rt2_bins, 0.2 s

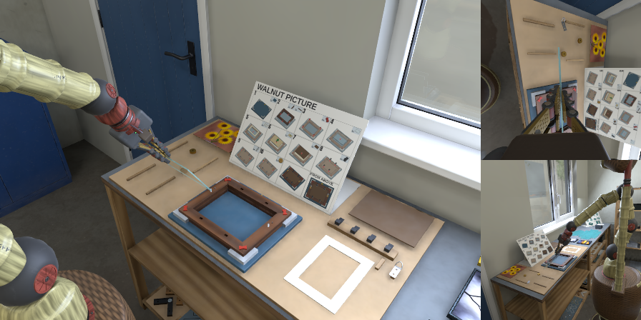R 474 120 991, 53 -1 -85, 85 -2 53, 2. Camera -37 -628 1597, 61 54 -58, 66 -75 -2

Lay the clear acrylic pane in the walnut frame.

0 141 88 132 128 148 129 255
